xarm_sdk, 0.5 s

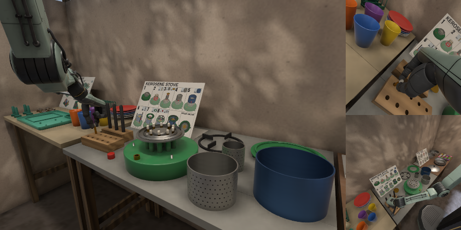R 405 545 90, 0 0 -100, 95 31 0, 0, tips 19 39 149, 22 65 151, 7 52 89, -13 48 80. Base. Camera 51 -386 357, 67 70 -25, 72 -69 -3
arm.set_servo_cartesian([405.5, 545.4, 90.1, -179.9, -0.2, 108.2])
arm.set_gripper_position(4)
arm.move_thumb(19.3, 39.2, 148.6)
arm.move_index(21.9, 65.2, 150.7)
arm.move_middle(7.4, 52.3, 89.2)
arm.move_ring(-13.5, 48.4, 79.6)
base.move(0.0, 0.0, 0.0)

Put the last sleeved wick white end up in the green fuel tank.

arm.set_servo_cartesian([409.9, 510.6, 154.8, -180.1, 0.2, 104.9])
arm.set_gripper_position(3)
arm.move_thumb(20.3, 50.2, 145.6)
arm.move_index(23.4, 54.9, 147.2)
arm.move_middle(8.2, 52.4, 82.1)
arm.move_ring(-13.4, 48.4, 72.6)
